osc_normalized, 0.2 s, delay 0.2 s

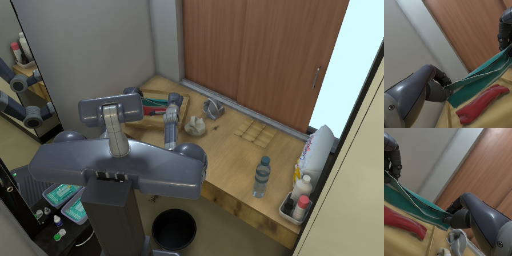R 739 -12 997, 64 10 -76, 76 3 64, 0, tips 15 39 126, 18 56 127, 4 53 126, -13 47 122, -28 49 109. L 756 176 996, 61 -22 -76, -76 13 -64, 0, tips 16 -42 124, 22 -57 126, 4 -55 126, -13 -49 121, -28 -51 109. Base. Camera -631 -336 2235, 69 11 -72, 15 -99 -1

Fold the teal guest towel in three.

[-0.001, -0.006, 0.000, 0.000, 0.000, 0.000, 1.00, 0.000, 0.000, 0.000, 0.000, 0.000, 0.000, 0.000, 0.000, 0.000, 0.000, 0.000, 0.000, 0.000, 0.000, 0.000, -0.001, -0.006, 0.001, 0.000, 0.000, 0.000, 1.00, 0.000, 0.000, 0.000, 0.000, 0.000, 0.000, 0.000, 0.000, 0.000, 0.000, 0.000, 0.000, 0.000, 0.000, 0.000, -0.003, -0.001, 0.006]
